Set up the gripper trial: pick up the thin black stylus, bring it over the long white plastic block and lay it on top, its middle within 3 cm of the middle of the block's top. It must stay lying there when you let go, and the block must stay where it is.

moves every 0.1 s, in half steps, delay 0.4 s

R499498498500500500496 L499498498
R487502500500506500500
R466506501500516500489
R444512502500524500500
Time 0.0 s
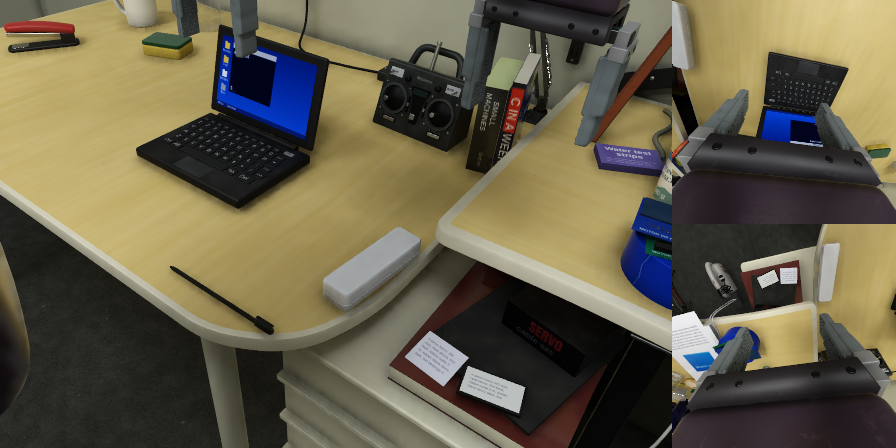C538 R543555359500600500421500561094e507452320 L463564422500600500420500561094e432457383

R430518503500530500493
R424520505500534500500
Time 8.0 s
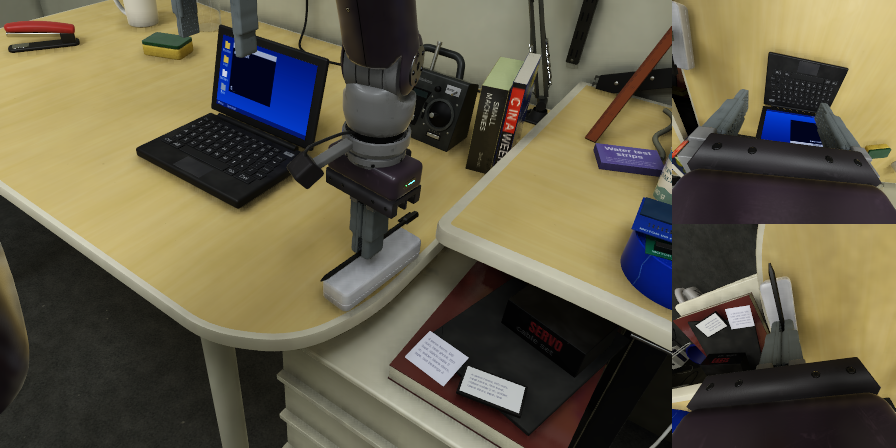C538 R512606374500600500428500570005e495489340 L463564422500600500420500561094e432458383

R500522497502500499500
R499514498
R499506498
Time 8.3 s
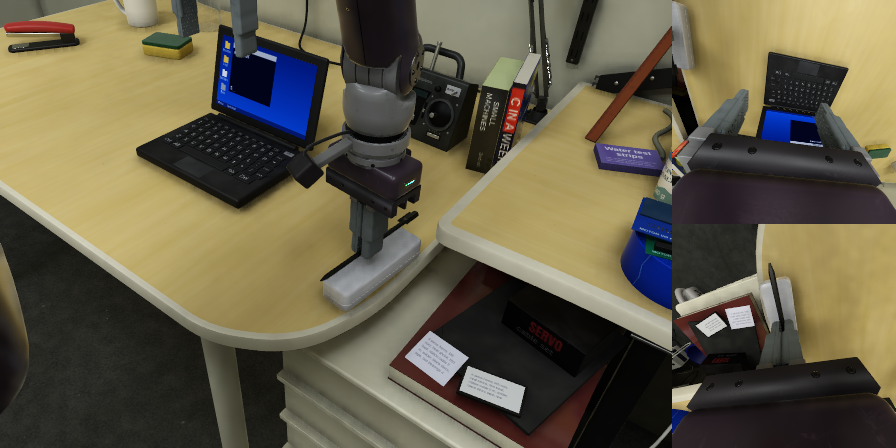C538 R512607374500600500428500570005e495491340 L463564422500600500420500561094e432458383

hold
hold
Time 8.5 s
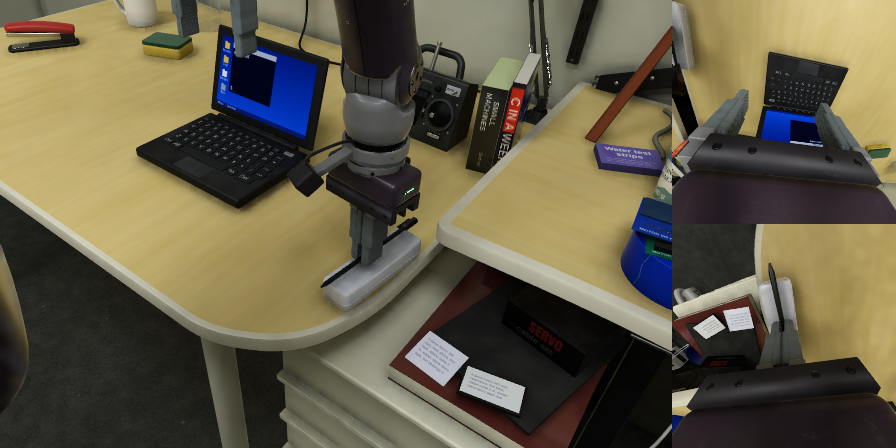C538 R512609373500600500428500570005e496493340 L463564422500600500420500561094e432458383

hold
R499498498500500500514
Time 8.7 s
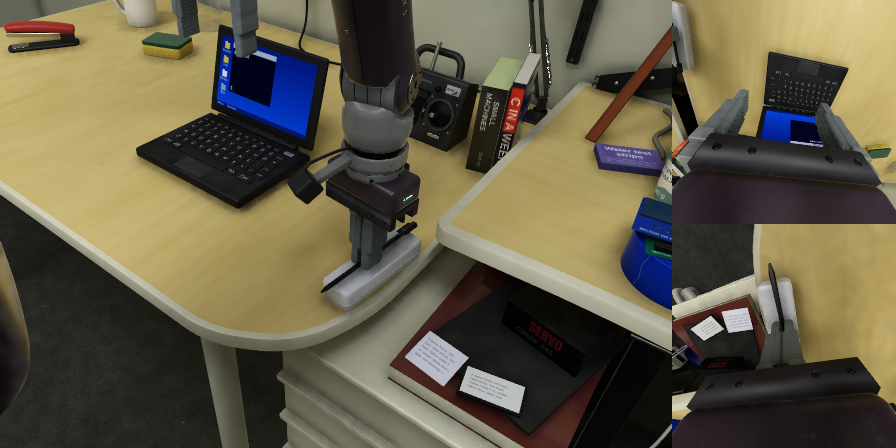C538 R512610374500600500428500570005e496494340 L463564422500600500420500561094e432457383

R499498498500500500510
hold
hold
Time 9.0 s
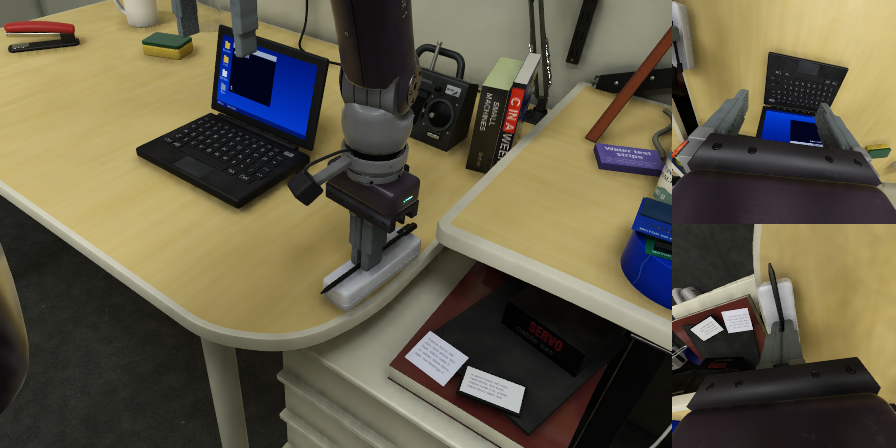C538 R512610374500600500428500570005e496494340 L463564422500600500420500561094e432458383

R499484498500500500524
R498460497
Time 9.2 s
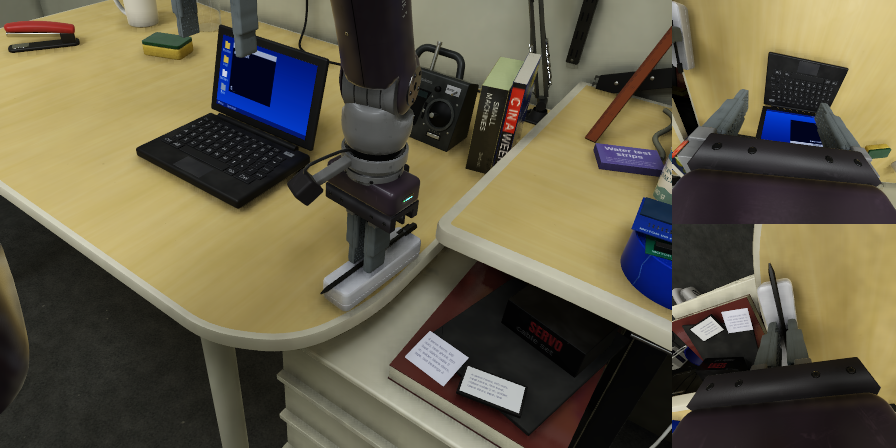C538 R512610374500600500428500570015e496494340 L463564422500600500420500561094e432458383

R494438492500500500540
R488424484
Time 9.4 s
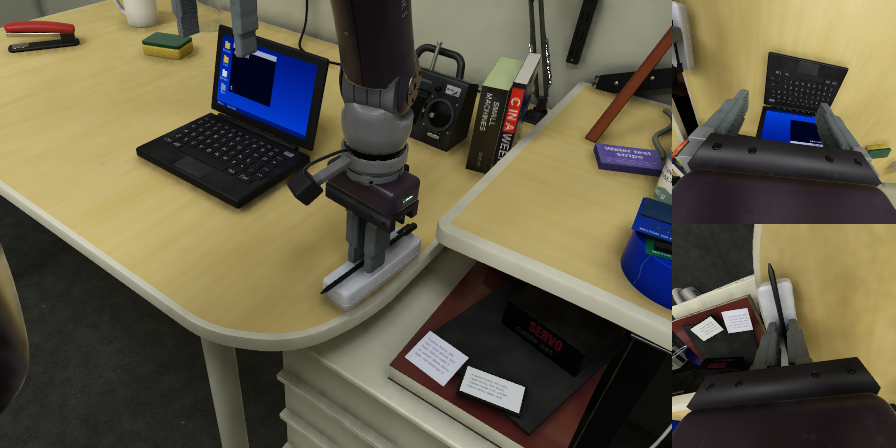C538 R512610374500600500428500570015e496494340 L463564422500600500420500561094e432458383

R481420475500500500525
R475424467
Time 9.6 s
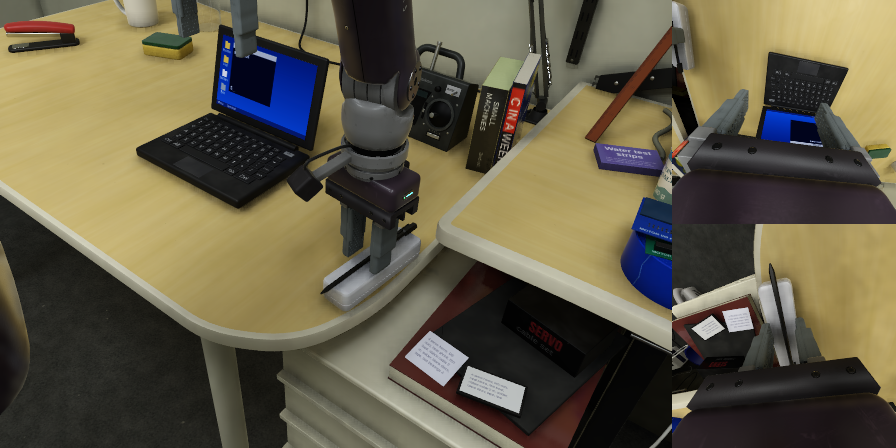C538 R512607373500600500428500570039e495490340 L463564422500600500420500561094e432458383

R472434463
R475450467 L499498498
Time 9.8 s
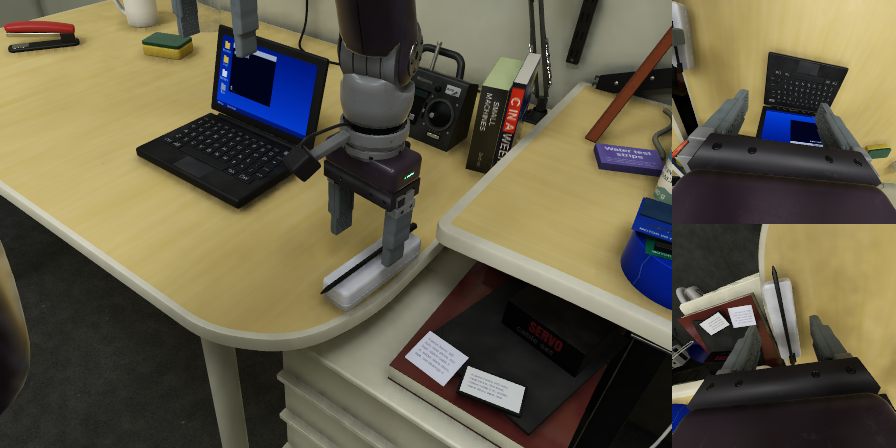C538 R510599372500600501428500570073e495481339 L463564422500600500420500561094e432458383

R482468476
R490486487
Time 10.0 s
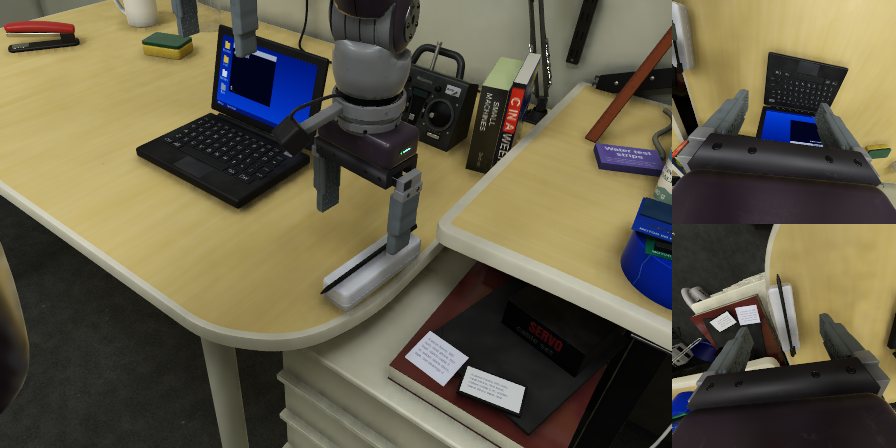C538 R508590369501600501428500570094e493472337 L463564422500600500420500561094e432458383

hold
hold
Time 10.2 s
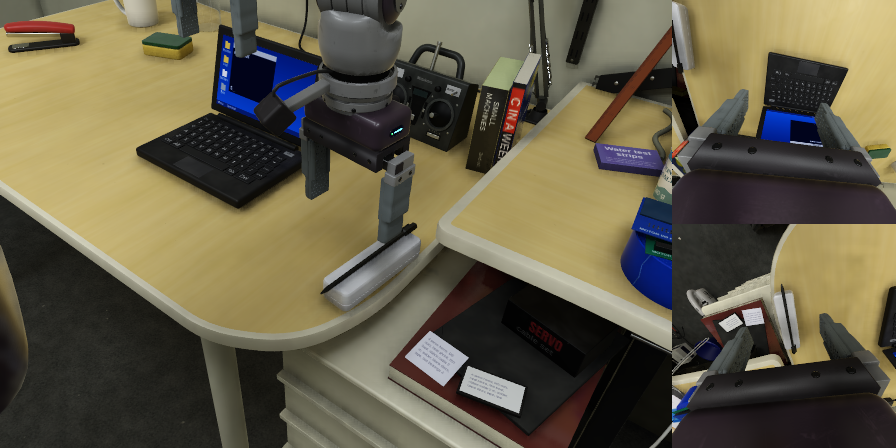C538 R504584364501600501428500570094e491465335 L463564422500600500420500561094e432458383

hold
R500498497
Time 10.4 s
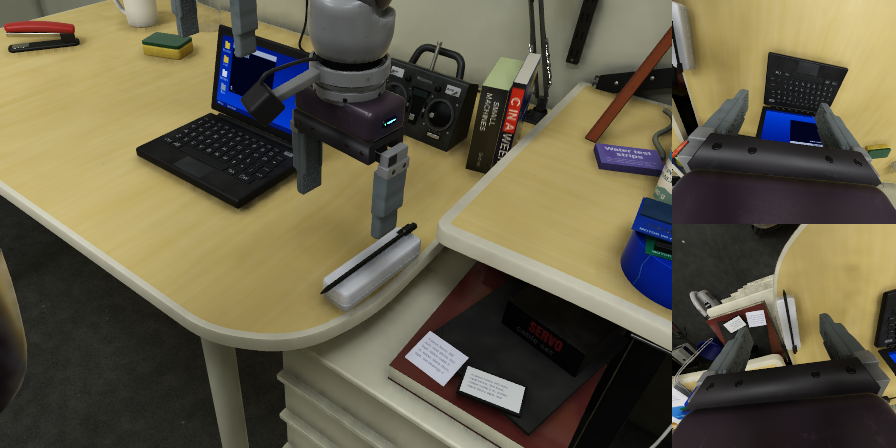C538 R504583363500600501428500570094e491464334 L463564422500600500420500561094e432458383

hold
hold
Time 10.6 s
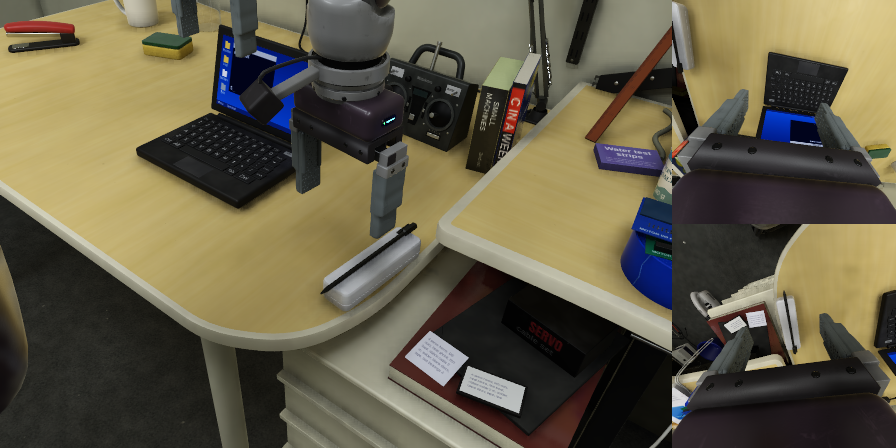C538 R504583364500600500428500570094e491464334 L463564422500600500420500561094e432458383

hold
hold
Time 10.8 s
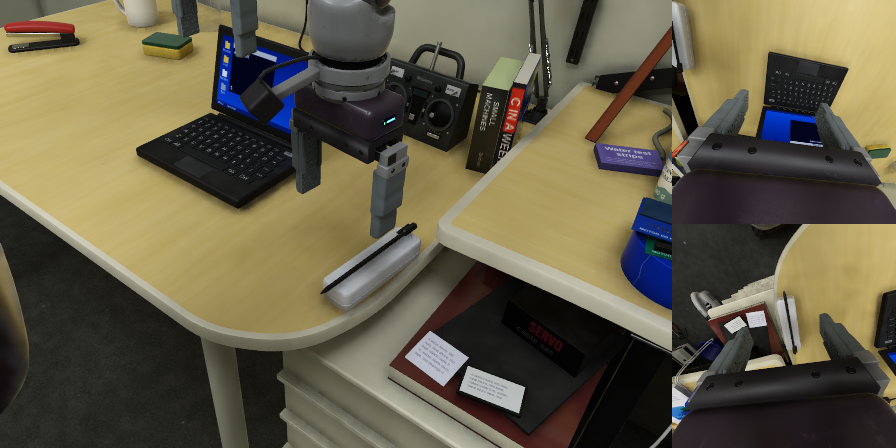C538 R504583363500600500428500570094e491464334 L463564422500600500420500561094e432458383

hold
hold
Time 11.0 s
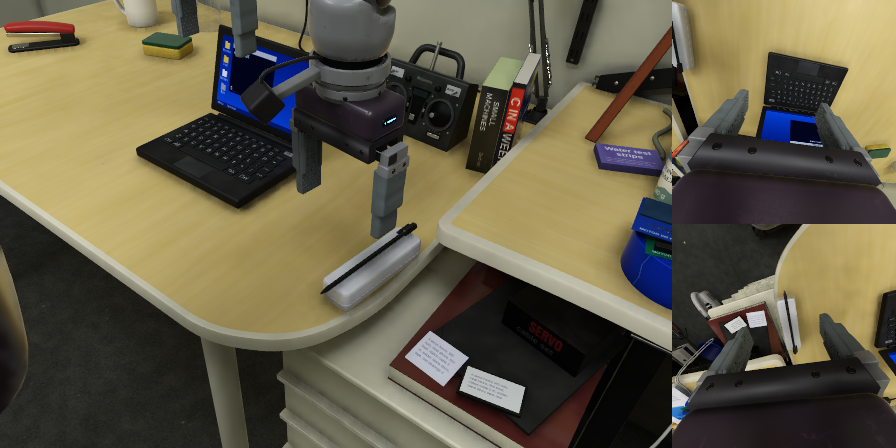C538 R504583363500600500428500570094e491464334 L463564422500600500420500561094e432458383

hold
hold
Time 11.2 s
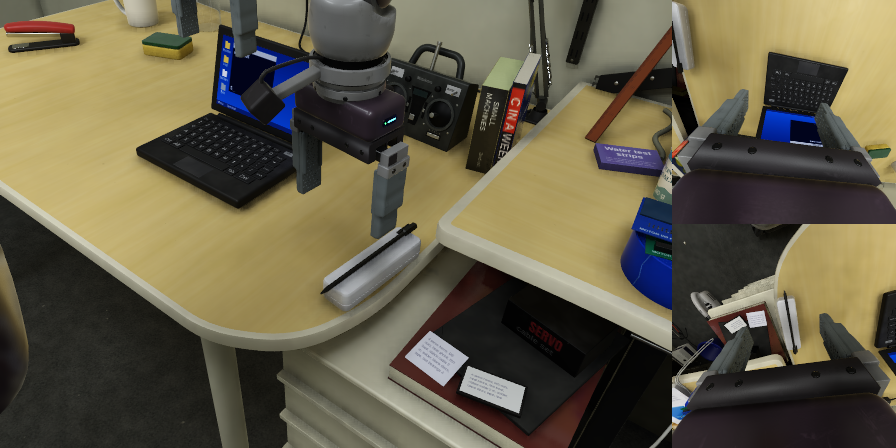C538 R504583363500600500428500570094e491464334 L463564422500600500420500561094e432458383

hold
hold
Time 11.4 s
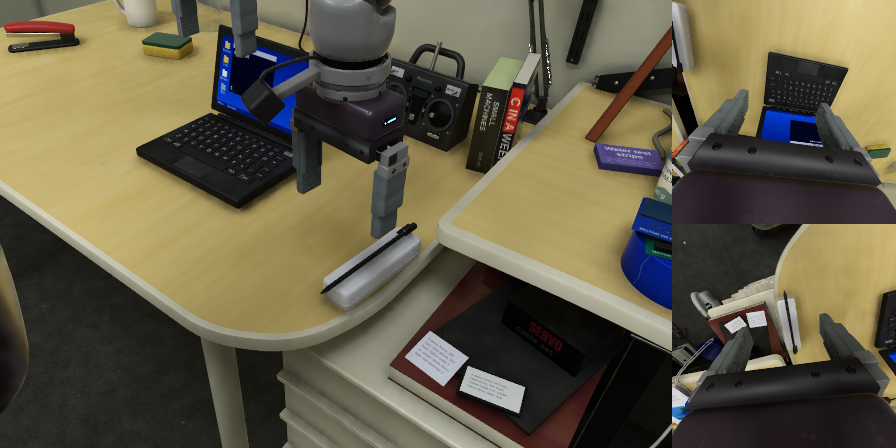C538 R504583363500600500428500570094e491464334 L463564422500600500420500561094e432458383

done
